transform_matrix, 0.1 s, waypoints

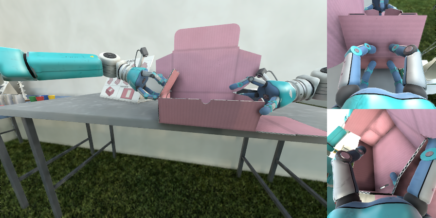R 523 -139 54, -1 96 -27, 2 -27 -96, 72, tips 0 -48 123, 96 0 108, 0 37 122, -97 0 108. L 539 86 88, -7 -91 -40, -72 -23 65, 42, tips 0 29 124, 24 0 122, 0 -27 123, -26 0 123. Base. Head 10 14. Camera 171 17 118, 95 17 -25, 18 -98 0
right matrix: 1.000 0.024 -0.010 0.523 0.016 -0.270 0.963 -0.139 0.021 -0.963 -0.270 0.054; gripper: 0.072; thumb: 0.000 -0.048 0.123; index: 0.096 0.000 0.108; middle: 0.000 0.037 0.122; ring: -0.097 0.000 0.108
left matrix: 0.687 -0.724 -0.065 0.539 -0.332 -0.232 -0.914 0.086 0.647 0.649 -0.400 0.088; gripper: 0.042; thumb: 0.000 0.029 0.124; index: 0.024 0.000 0.122; middle: 0.000 -0.027 0.123; ring: -0.026 0.000 0.123
base: 0.000 0.000 0.000
head: 0.179 0.251

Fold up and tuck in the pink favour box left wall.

right matrix: 1.000 0.012 -0.015 0.523 0.017 -0.272 0.962 -0.139 0.008 -0.962 -0.272 0.047; gripper: 0.090; index: 0.093 0.000 0.111; middle: 0.000 0.056 0.122; ring: -0.093 0.000 0.111
left matrix: 0.674 -0.737 -0.054 0.539 -0.516 -0.418 -0.747 0.078 0.528 0.532 -0.662 0.080; gripper: 0.051; thumb: 0.000 0.035 0.124; index: 0.030 0.000 0.123; middle: 0.000 -0.028 0.123; ring: -0.028 0.000 0.123
head: 0.175 0.251
